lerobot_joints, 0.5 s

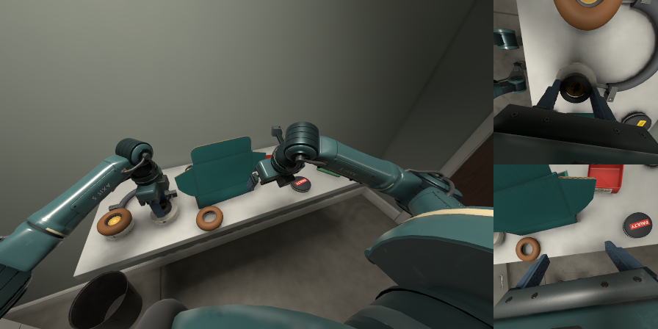R joints 46 57 -41 133 -124 98 55, 426 -236 148, 47 2 -88, 4 -100 0, 106. L joints 64 14 -59 73 -123 102 129, 543 80 56, 2 0 -100, 99 -15 2, 55. Torso joints 358. Base. Head -23 38. Camera 109 -34 498, 73 -31 -61, -39 -92 0
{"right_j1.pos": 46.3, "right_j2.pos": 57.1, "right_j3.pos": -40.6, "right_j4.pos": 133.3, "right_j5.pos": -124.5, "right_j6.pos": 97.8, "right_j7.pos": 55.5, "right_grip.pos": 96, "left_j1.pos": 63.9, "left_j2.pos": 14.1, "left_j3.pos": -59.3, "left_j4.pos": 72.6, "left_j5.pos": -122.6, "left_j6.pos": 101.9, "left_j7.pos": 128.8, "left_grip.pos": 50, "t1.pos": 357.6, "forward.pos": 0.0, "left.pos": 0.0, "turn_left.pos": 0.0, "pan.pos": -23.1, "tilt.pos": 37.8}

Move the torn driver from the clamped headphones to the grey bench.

{"right_j1.pos": 55.8, "right_j2.pos": 39.4, "right_j3.pos": -61.7, "right_j4.pos": 128.7, "right_j5.pos": -138.6, "right_j6.pos": 103.1, "right_j7.pos": 73.2, "right_grip.pos": 58, "left_j1.pos": 66.6, "left_j2.pos": 22.1, "left_j3.pos": -55.4, "left_j4.pos": 77.7, "left_j5.pos": -126.7, "left_j6.pos": 97.8, "left_j7.pos": 123.7, "left_grip.pos": 42, "t1.pos": 358.1, "forward.pos": 0.0, "left.pos": 0.0, "turn_left.pos": 0.0, "pan.pos": -23.0, "tilt.pos": 37.8}
